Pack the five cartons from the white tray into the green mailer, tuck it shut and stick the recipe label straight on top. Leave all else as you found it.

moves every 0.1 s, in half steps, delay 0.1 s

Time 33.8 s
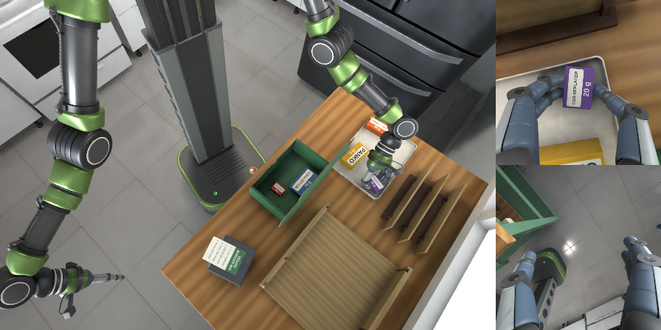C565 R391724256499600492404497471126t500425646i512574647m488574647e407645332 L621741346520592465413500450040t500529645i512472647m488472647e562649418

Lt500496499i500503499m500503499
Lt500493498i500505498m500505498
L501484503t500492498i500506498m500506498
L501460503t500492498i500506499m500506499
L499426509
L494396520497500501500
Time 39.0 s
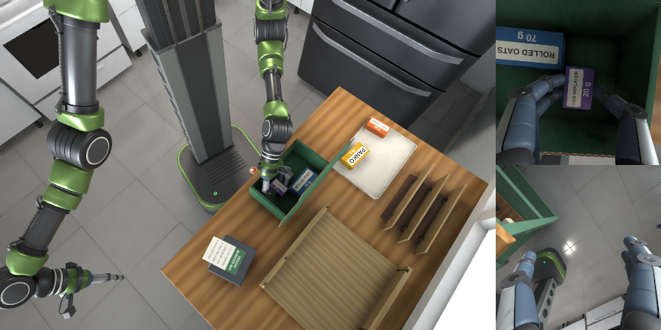C565 R391724256499600492404497471126t500425646i512574647m488574647e407645332 L531736339530592474434500425037t500528645i512473647m488473647e520664451

L501490503t500503500i500497500m500497500
L497476505t500503499i500496500m500496500
L495456507t500507500i500492500m500492500
L490428510t500515500i500485500m500485500
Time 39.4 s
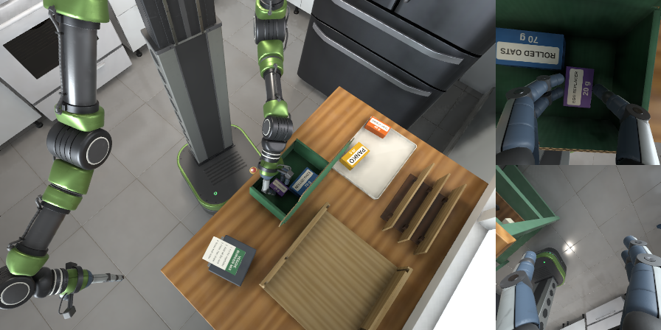C565 R391724256499600492404497471126t500425646i512574647m488574647e407644332 L531734339530592474434500425044t500531645i512470647m488470647e520664451

L489404512t500522501i500478500m500478500
L489404512
L492416512t500510500
L496446509
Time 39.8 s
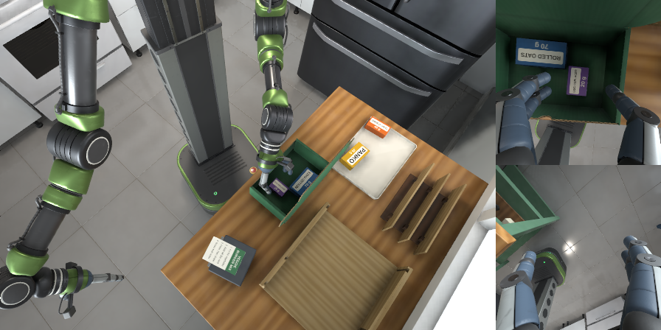C565 R391724256499600492404497471126t500425646i512574647m488574647e407644332 L529721340530591473434500425086t500552646i512449647m488449647e520664455

L498470506
hold
hold
hold
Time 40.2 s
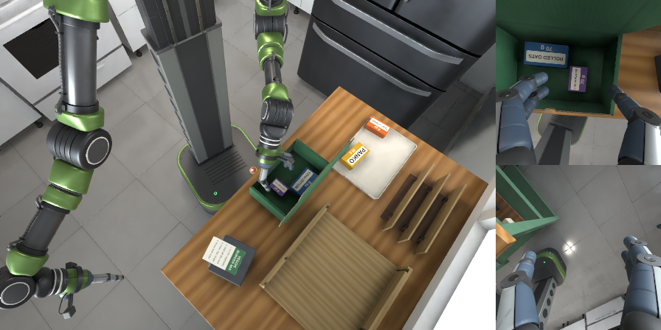C565 R391724256499600492404497471126t500425646i512574647m488574647e407644332 L529716341530592474434500425089t500554646i512447647m488447647e520664456

L501498503
L504498505500498500500t500505500i500495500m500495500
L521496522505490503500t500508500i500492500m500492500
L543494544507480507500
L571492570512470511500
L590490591516460516500
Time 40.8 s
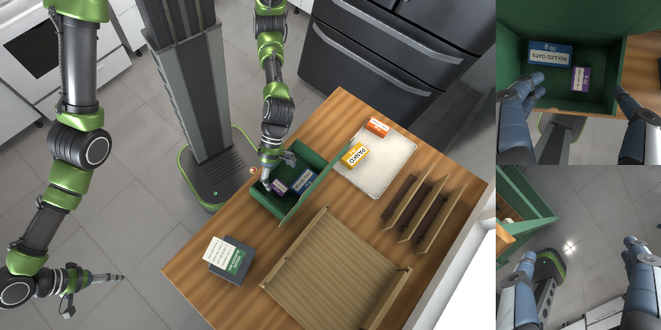C565 R391724256499600492404497471126t500425646i512574647m488574647e407644332 L531716343530592476437501422102t500560646i512441647m488441647e519664457

L606488604518454517500
L611490610516450519500
L616490611518450517500
L616492611518448517500
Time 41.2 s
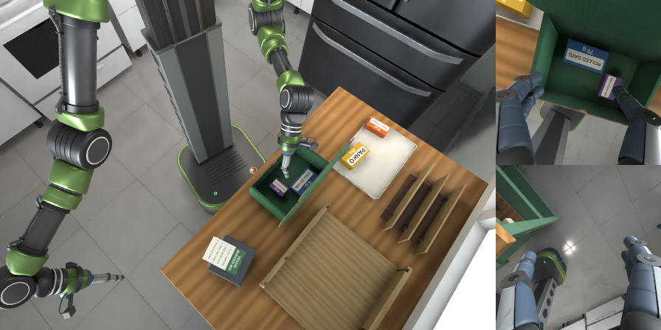C565 R391724256499600492404497471126t500425646i512574647m488574647e407644332 L546715357526596490455503411105t500561646i512440647m488440647e516663462

L617492609516448516500
L620496609514446515500
L621496607511444512500
L625500605509442511500
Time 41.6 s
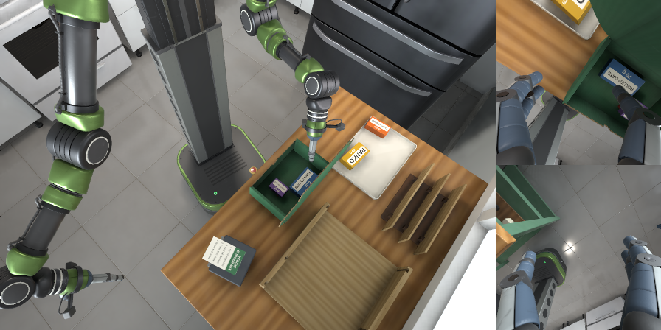C565 R391724256499600492404497471126t500425646i512574647m488574647e407644332 L563714374517598504480507402105t500561646i512440647m488440647e511663462

L628502600506438509500
L633508593503436507500
L640510582498432503500
L646514571496430502500
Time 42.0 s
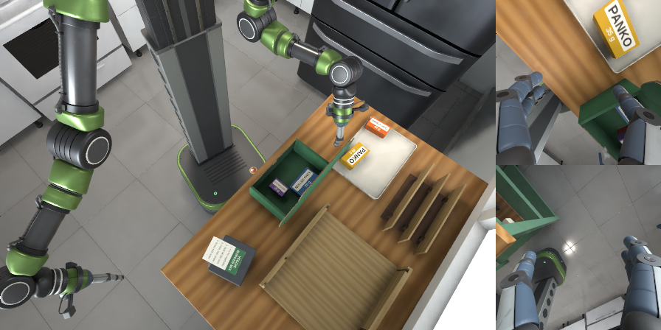C565 R391724256499600492404497471126t500425646i512574647m488574647e407644332 L582714389508599511511510401105t500561646i512440647m488440647e510663456

L652516558494428498500
L655518546492426497500
L658520535489424495500
L654520526487426494500
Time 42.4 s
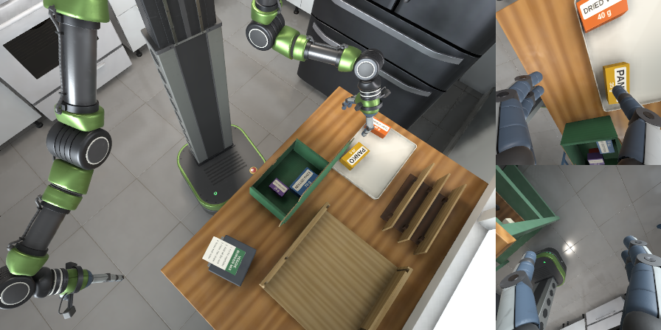C565 R391724256499600492404497471126t500425646i512574647m488574647e407644332 L604716398503599510546508412105t500561646i512440647m488440647e518664448

L638518517490434493500
L613514512492446494500
L574508505493466495500
L541504504
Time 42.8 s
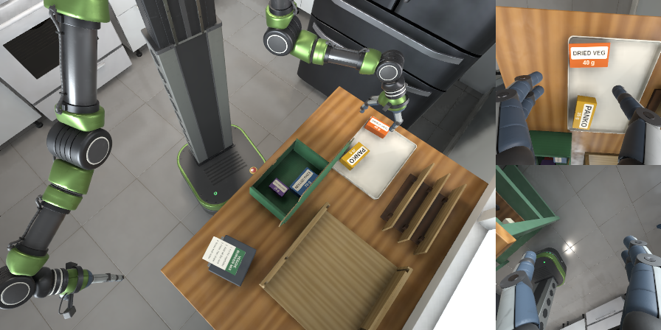C565 R391724256499600492404497471126t500425646i512574647m488574647e406644332 L625719401502600506575502434105t500561646i512440647m488440647e531663443

hold
L505498503499498497500
hold
hold
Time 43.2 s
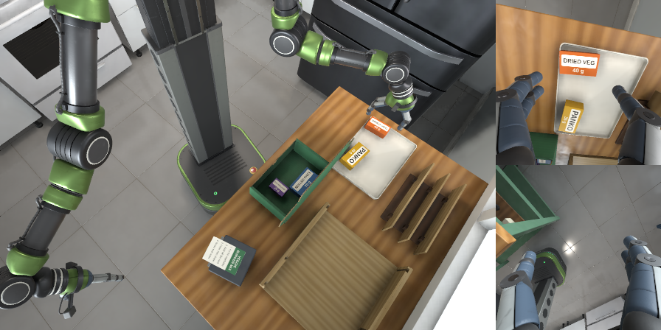C565 R391724256499600492404497471126t500425646i512574647m488574647e407644332 L630720401503600504580500440105t500561646i512440647m488440647e534663442

L506520509
L514540519
L519562525
L520572528
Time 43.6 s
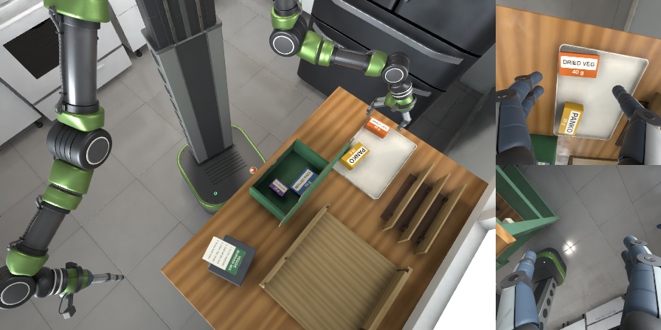C565 R391724256499600492404497471126t500425646i512574647m488574647e406644332 L631722402503600504580500440105t500561646i512440647m488440647e535663442

L516572523
L511564515
L506554509
L501544506
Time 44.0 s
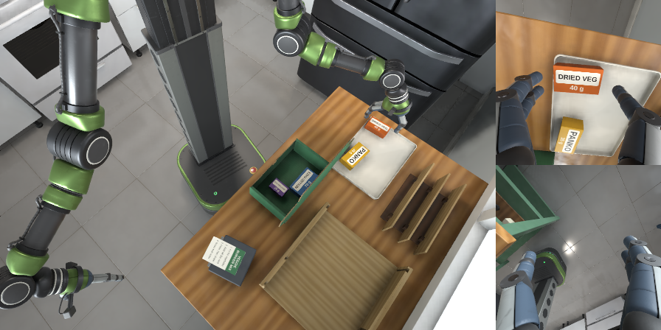C565 R391724256499600492404497471126t500425646i512574647m488574647e406644332 L634733405503600504580500440105t500561646i512440647m488440647e537662441

L498530503
hold
hold
hold
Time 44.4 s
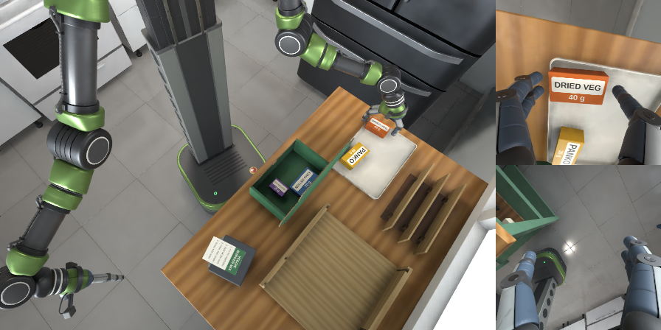C565 R391724256499600492404497471126t500425646i512574647m488574647e406644332 L634738406503600504580500440105t500561646i512440647m488440647e538662441

L501500503
hold
Lt500497500i500504500m500504500
Lt500496500
Lt500496500i500504500m500504500
Lt500496500i500505500m500504500
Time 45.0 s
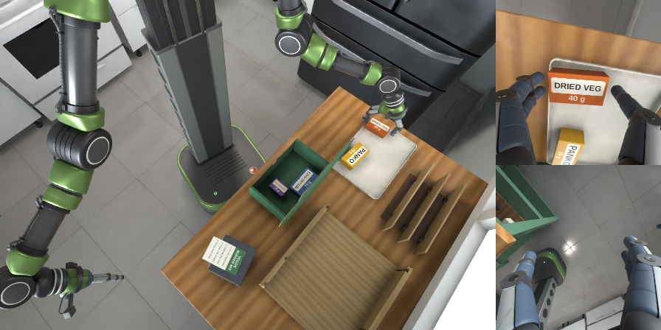C565 R391724256499600492404497471126t500425646i512574647m488574647e407644332 L634739406503600504580500440098t500558646i512443647m488443647e539662441

Lt500496500m500505500
Lt500496500i500505500
Lt500496500i500505500m500505500
Lt500496500i500505500m500505500
Lt500496500i500505500m500505500
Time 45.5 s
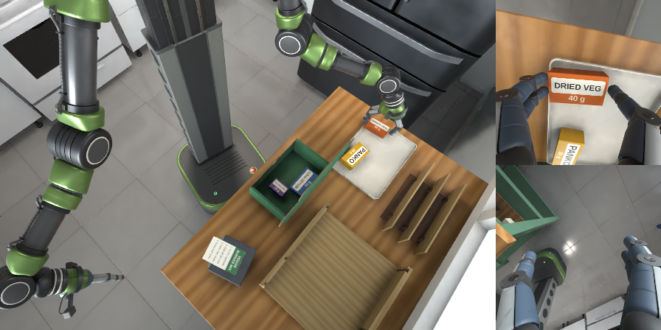C565 R391724256499600492404497471126t500425646i512574647m488574647e406644332 L634739406503600504580500440088t500554646i512448647m488448647e539662441

Lt500496500i500505500m500505500
Lt500501500i500505500m500505500
Lt500498500i500501500m500501500
Lt500494500i500503500m500503500
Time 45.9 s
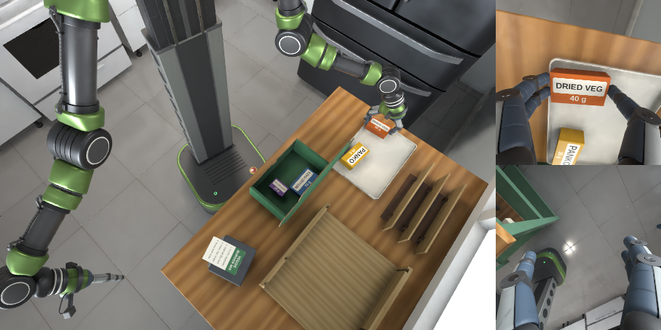C565 R391724256499600492404497471126t500425646i512574647m488574647e406644332 L634739406503600504580500440082t500552646i512453647m488453647e539662441

Lt500490500i500504500m500504500
L499494502i500505500m500505500
L499472502t500491500i500507500m500507500
L497442501
L485408497500506500500
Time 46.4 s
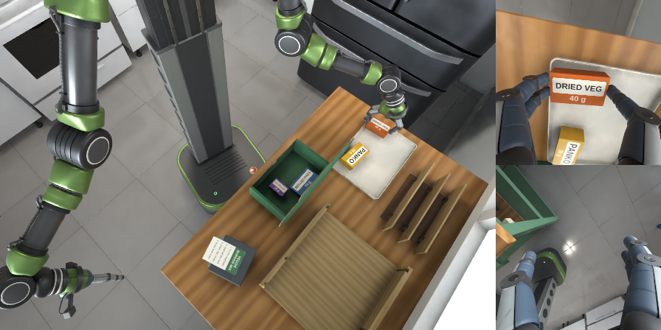C565 R391724256499600492404497471126t500425646i512574647m488574647e406644332 L634737406503600504580500440080t500550645i512452647m488452647e538662441

L466388493500516500500
L431396484501534503500
L399420474501550503500
L373450466501564503500
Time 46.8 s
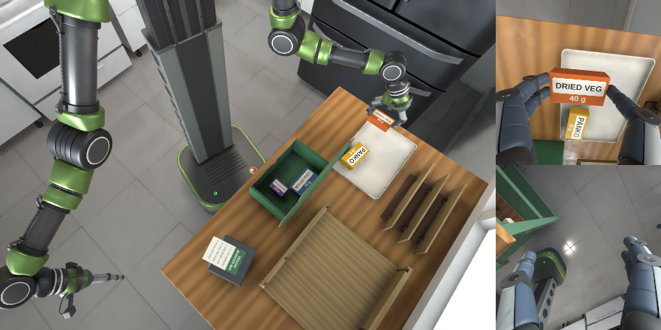C565 R391724256499600492404497471126t500425646i512574647m488574647e407644332 L628722404504600504574500432080t500549645i512452647m488452647e533663443

L359470462499572502500
L355478461500576500500
L353476460502578501500
L356468459503578499500
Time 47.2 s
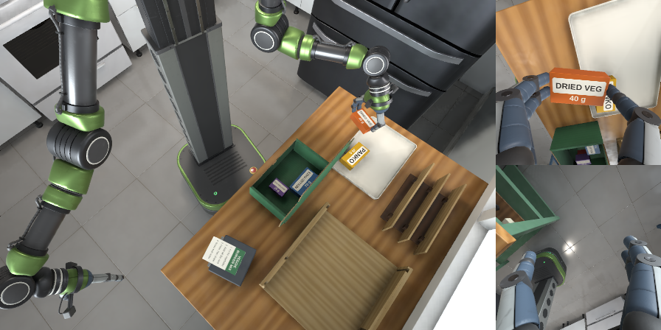C565 R391724256499600492404497471126t500425646i512574647m488574647e407644332 L607716398505600503544501410080t500549645i512452647m488452647e520664447

L358458456504580501500
L363460449503578499500
L364466441503578499500
L367480428502574501500
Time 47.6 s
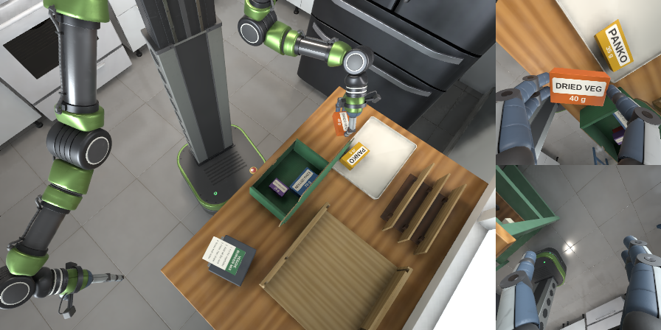C565 R391724256499600492404497471126t500425646i512574647m488574647e407644332 L586710391507600503505503400080t500549645i512452647m488452647e510663453

L371494419501572503500
L376506412499568504500
L379516407497566505500
L384524404495562507500
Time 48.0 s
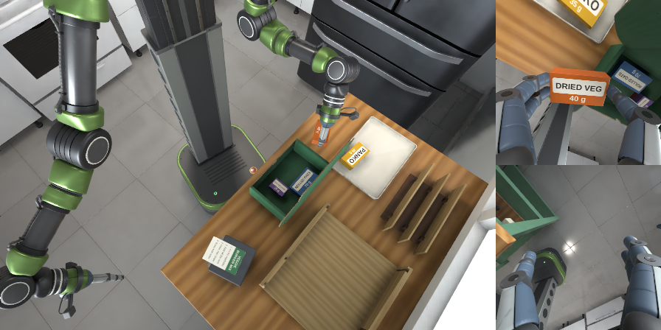C565 R391724256499600492404497471126t500425646i512574647m488574647e407644332 L566709379508600502467504406080t500549645i512452647m488452647e509663458

L389528404495558507500
L402528416495550507500
L422524430497540505500
L448516455498526503500
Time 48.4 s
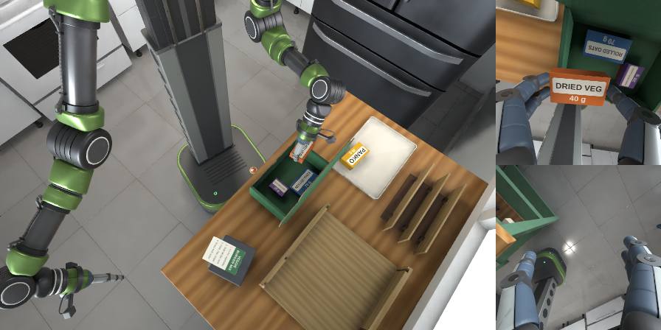C565 R391724256499600492404497471126t500425646i512574647m488574647e407644332 L550713365505600498441502419080t500549645i512452647m488452647e515664456

hold
hold
hold
hold
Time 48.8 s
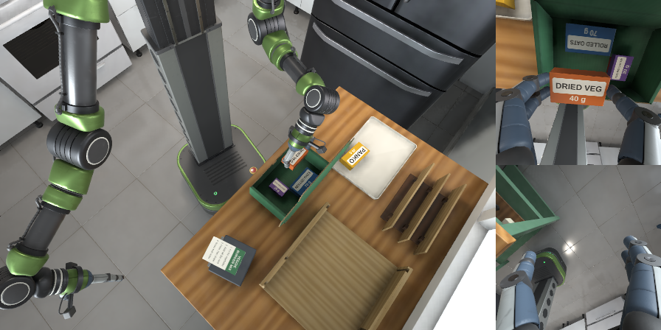C565 R391724256499600492404497471126t500425646i512574647m488574647e407644332 L545714360504600497434501425080t500549645i512452647m488452647e517664453

hold
L504524498
L509550494
L510578492
L511592495
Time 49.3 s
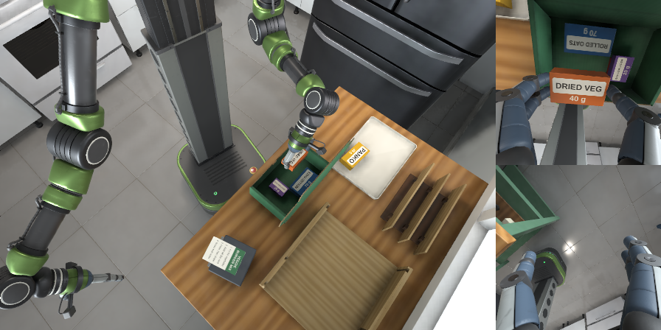C565 R391724256499600492404497471126t500425646i512574647m488574647e407644332 L545717359504600497434500425080t500549645i512452647m488452647e517664453

L507596497
L504592501
L501574503
L501556503
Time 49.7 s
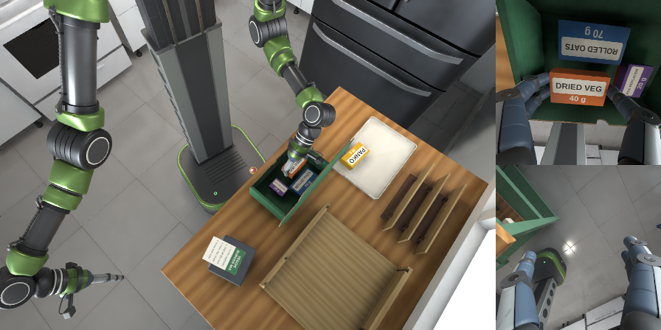C565 R391724256499600492404497471126t500425646i512574647m488574647e407644332 L546731358504600497434500425080t500549645i512452647m488452647e518664450

hold
L501516503
hold
hold
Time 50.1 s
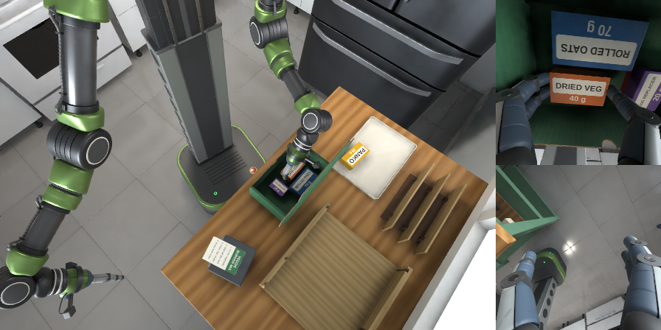C565 R391724256499600492404497471126t500425646i512574647m488574647e407644332 L546738358504600497434500425080t500549645i512452647m488452647e519664449

hold
Lt500494500i500505500m500505500
L501496503t500498500i500502500m500502500
L501494503t500501500i500499500m500499500
L501490503t500502500i500498500m500498500
L497472505t500503500i500496500m500496500
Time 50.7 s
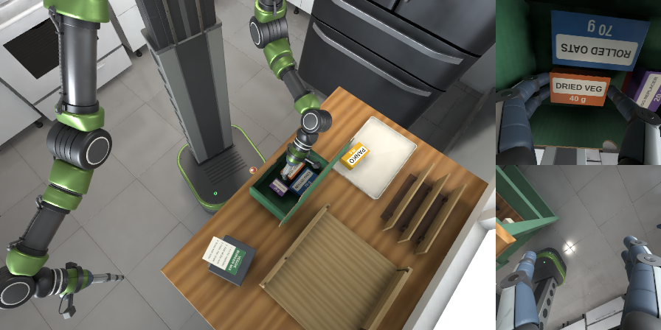C565 R391724256499600492404497471126t500425646i512574647m488574647e407644332 L546738358504600497434500425082t500551645i512452647m488452647e519664449

L495450507t500504500i500496500m500496500
L490418510t500509500i500490500m500490500
L489394512
L489392512
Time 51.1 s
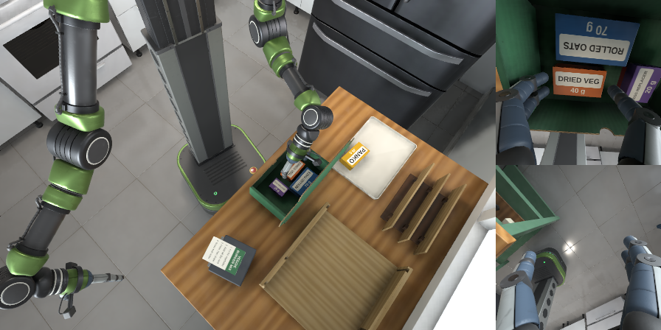C565 R391724256499600492404497471126t500425646i512574647m488574647e407644332 L546732359504600497434500425092t500555645i512447647m488447647e518664451

L492406512
L494438508
L498466506
hold
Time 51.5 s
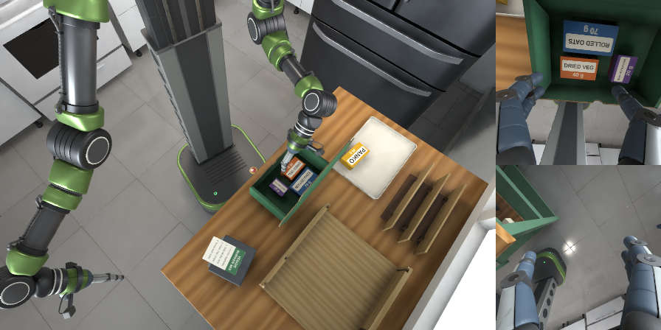C565 R391724256499600492404497471126t500425646i512574647m488574647e407644332 L544718360504600497434500425103t500561645i512441647m488441647e517664454

hold
hold
hold
R524488507495494504500t500508500i500492500m500492500 L520496524498502499500t500508500i500492500m500492500
R551480511487486508500t500512500i500488500m500488500 L544494545495502497500t500511500i500489500m500489500
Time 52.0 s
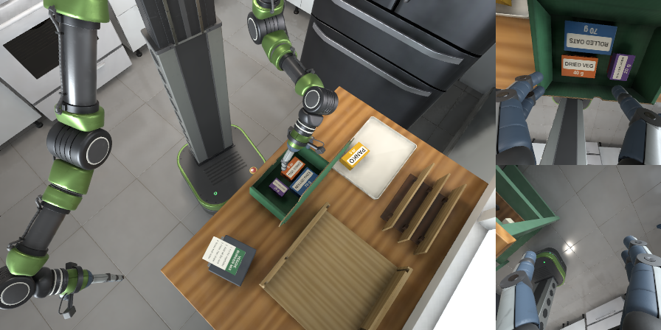C565 R391724256499600492404497471126t500425646i512574647m488574647e407644332 L544716360504600497434500425103t500561645i512441647m488441647e517664454

R588466517480476515500t500511500i500489500m500489500 L573490574492504494500
R613458522474468521500t500510499i500490499m500490499 L595490592490504490500
R631450524469464525500t500511500i500489500m500489500 L611488603490504490500
R638448524466462525500t500511500i500489500m500489500 L617490605488504489500
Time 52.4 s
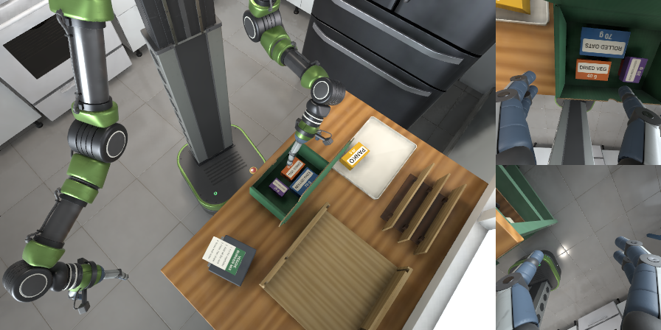C565 R404720257493598482409486460102t500440646i512559647m488559647e418654345 L555715370507600493433499426125t500572645i512430647m488430647e512663458

R638448524466460525500t500512500i500488500m500488500 L625494600488504489500
R638448524467460523500t500511500i500489500m500489500 L628498593489504488500
R637450523467460523500t500511500i500489500m500489500 L637506579489504488500
R637450523467460523500t500511500i500488500m500488500 L643514564490504486500
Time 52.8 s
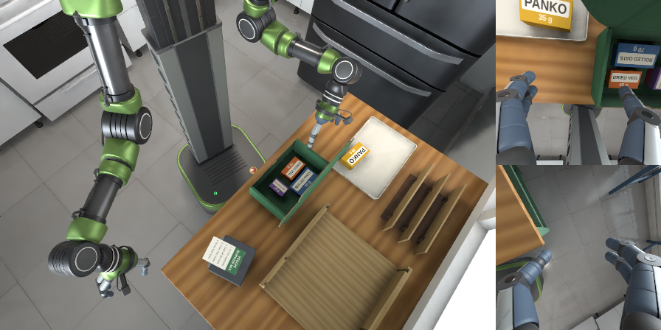C565 R422713260486593465420469448078t500452646i512547647m488547647e425659356 L572714383511598486431498427125t500572645i512430647m488430647e509663456

R637450523467460523500t500511500i500488500m500488500 L648524536490502486500
R638448524466460525500t500503500i500498500m500498500 L646532506490502486500
R638448524466460525500t500514497i500489498m500489498 L633536465489504485500
R638450522466460525500t500502500i500499500m500499500 L614534433490506483500
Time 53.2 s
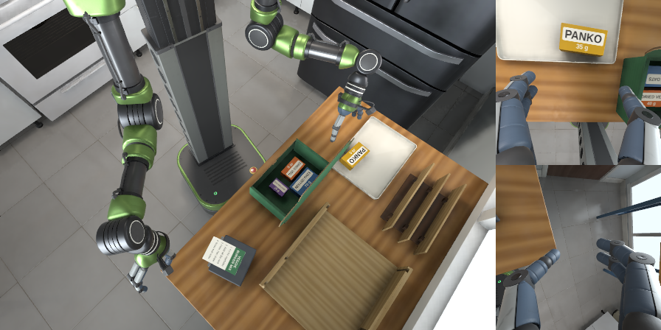C565 R443705262484583447438449440054t500464646i512535647m488535647e431662367 L594717390517597480430498429125t500572645i512430647m488430647e517664448

R635452522467460523500t500514497i500489498m500489498 L579524416489506485500
R633452521467460523500t500500501i500500501m500500501 L545512417490506486500
R633452521467460523500t500498501 L517504439
R633450521465460522500
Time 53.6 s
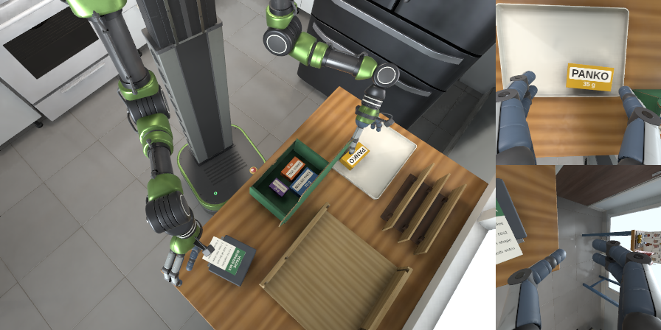C565 R465698265486570430459432440037t500474644i512528646m488528646e434663373 L609722379523594475428499431125t500572645i512430647m488430647e530663442

R634450524467460523500i500501500m500501500 L499498487
R635450522467460523500t500499500
R633450521467460523500
R630452519467462523500
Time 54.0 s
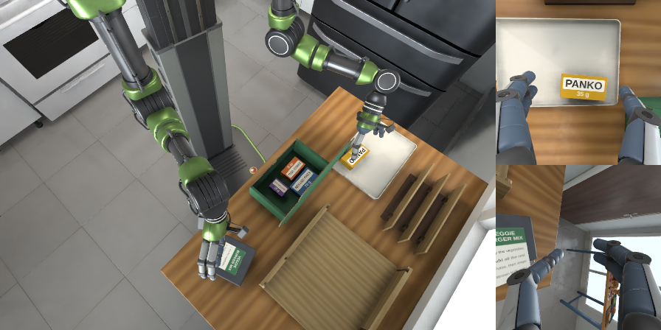C565 R485690268495555417481418447045t500468646i512530647m488530647e436663374 L609722375525593473427500432125t500572645i512430647m488430647e531663441

R611460518471466521500
R589468515477472516500
R558478511486482510500
R530486506492490504500 L497498501
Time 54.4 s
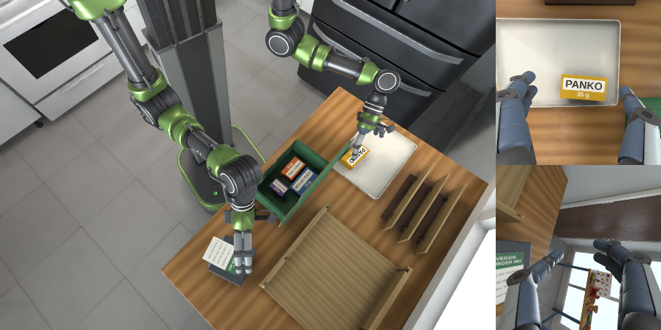C565 R504683270505541409500409459045t500468646i512530647m488530647e441663373 L610722374525593473427500432125t500572645i512430647m488430647e532663441

R509494504
hold
hold
hold
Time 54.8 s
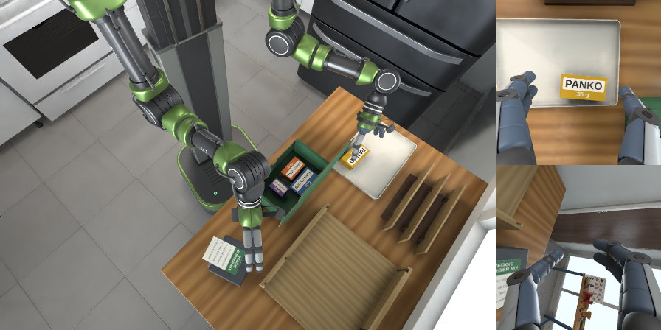C565 R508682271508538408504408462045t500468646i512530647m488530647e442662373 L610722374525593473427500432125t500572645i512430647m488430647e532663441

hold
L497498501
R494498501
hold
hold
L497498501
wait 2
L492520497
L487540494
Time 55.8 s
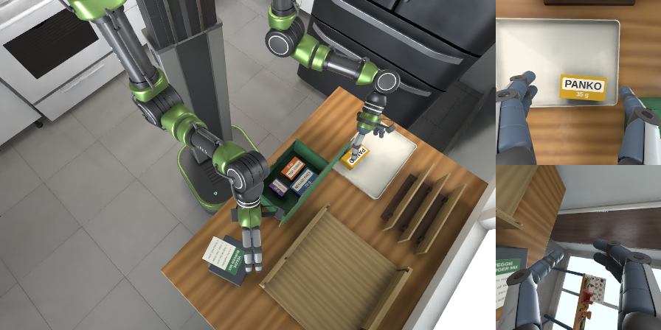C565 R508682270508538408503408462045t500468646i512530647m488530647e442662373 L609722374525593473427500432125t500572645i512430647m488430647e531663441

L482562490
L482572490
L486570493
L491562496
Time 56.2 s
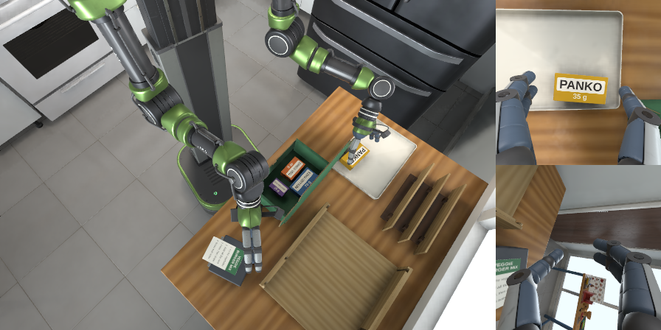C565 R508682270508538408503408462045t500468646i512530647m488530647e442662373 L608729373525593473427500432125t500572645i512430647m488430647e531663441

L494552498
L497542501
L497528501
hold
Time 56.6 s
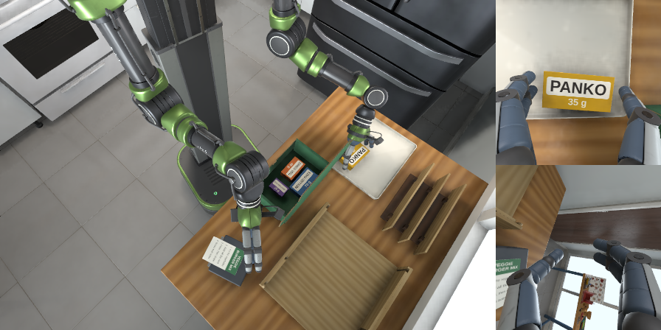C565 R508682270508538408503408462045t500468646i512530647m488530647e442662373 L607738372525593473427500432125t500572645i512430647m488430647e533663440

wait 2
L499498502
hold
Lt500495500i500504500m500504500
Li500505500m500505500
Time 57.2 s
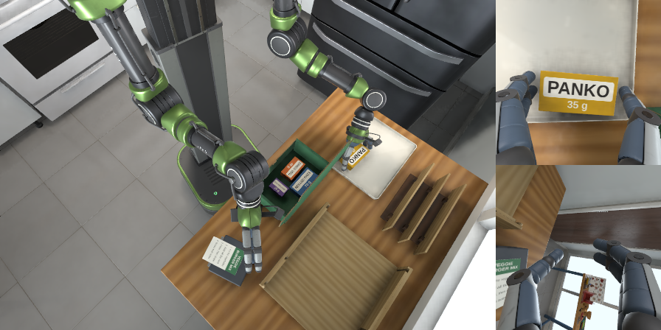C565 R508682270508538408503408462045t500468646i512530647m488530647e442662373 L607740372525593473427500432125t500572645i512430647m488430647e533663440

Lt500495500i500505500
Lt500495500i500504500m500504500
Lt500495500i500504500m500504500
Lt500495500i500504500m500504500
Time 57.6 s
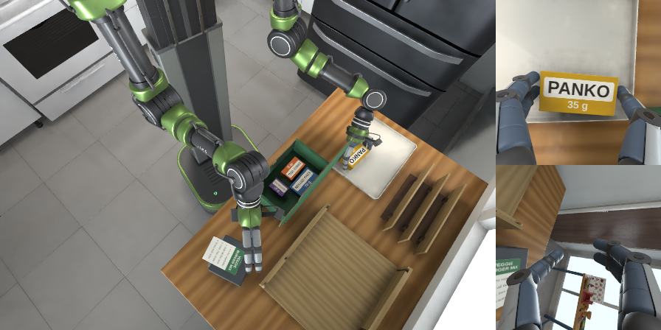C565 R508682270508538408503408462045t500468646i512530647m488530647e442662373 L607740372525593473427500432111t500564646i512436647m488436647e533663440

Lt500495500i500504500m500504500
Lt500495500i500504500m500504500
Lt500495500i500504500m500504500
Lt500499500i500501500m500501500
Lt500495501i500503501m500503501
Lt500492501i500506501m500506501
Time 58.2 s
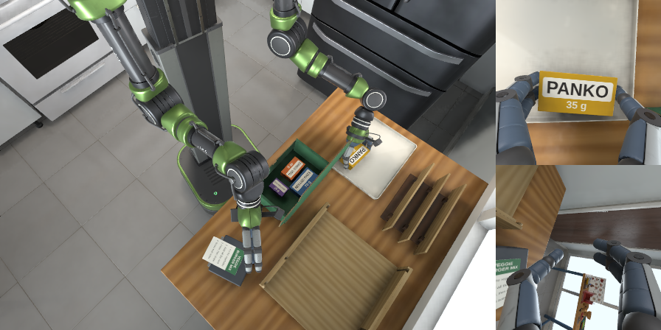C565 R508682270508538408503408462045t500468646i512530647m488530647e442662373 L607740372525593473427500432102t500559645i512440647m488440647e533663440

L497494501
L497472501t500492501i500507501m500507501
L499446502t500492501i500508501m500507501
L499410509
L497388522499498502500m500507501
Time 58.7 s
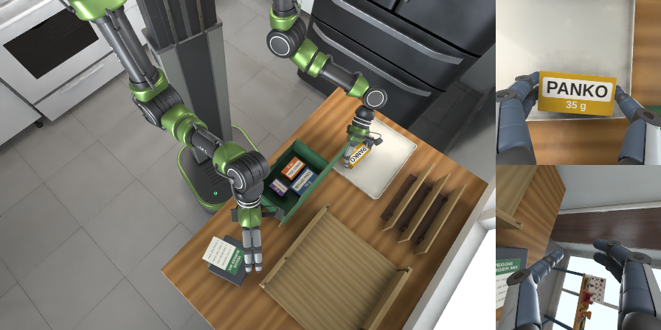C565 R508682270508538408503408462045t500468646i512530647m488530647e442662373 L607738372525593473427500432100t500558646i512441647m488441647e532663440

L492388550499494504500
L481404577498490506500
L452430584499492509500
L417452572500494510500
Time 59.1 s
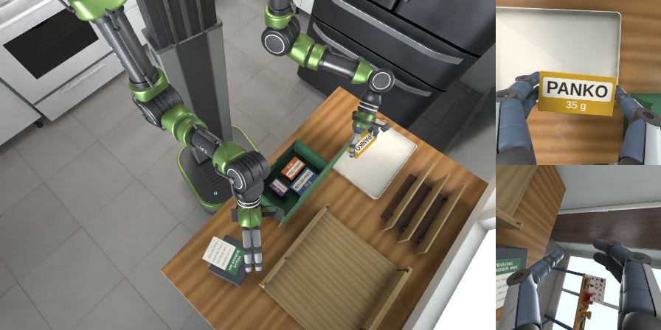C565 R508682270508538408503408462045t500468646i512530647m488530647e442662373 L605720380524593473429498429100t500558646i512441647m488441647e525664445

L386468539502500508500
L368476504503506507500
L364482472505508503500
L365488449
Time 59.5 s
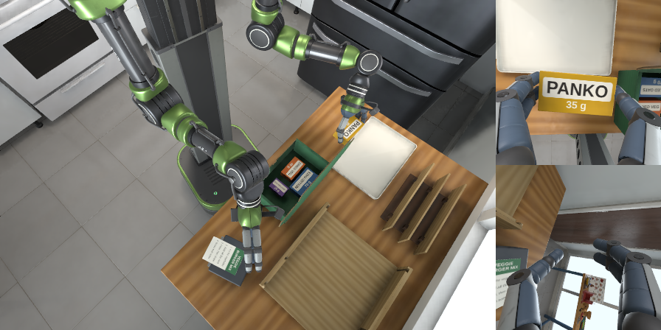C565 R508681271508538408503408462045t500468646i512530647m488530647e442662373 L592715386521594473430495429100t500558646i512441647m488441647e514664450

L374494429
L385498414499500497500
L395502402498496496500
L402504392497494493500
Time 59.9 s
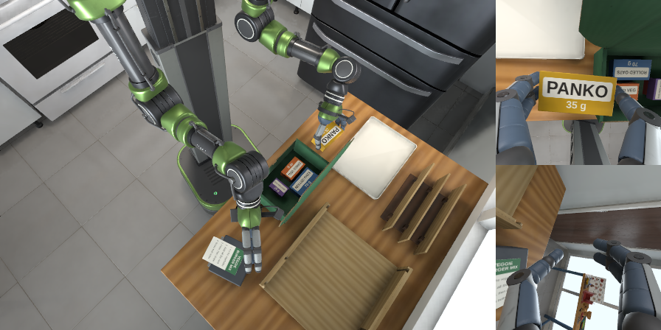C565 R508682270508538408503408462045t500468646i512530647m488530647e442662373 L572714377520595475428497431100t500558646i512441647m488441647e507663458

L410506383497492493500
L419508381496490492500
L433508393495490494500
L449508412495492494500
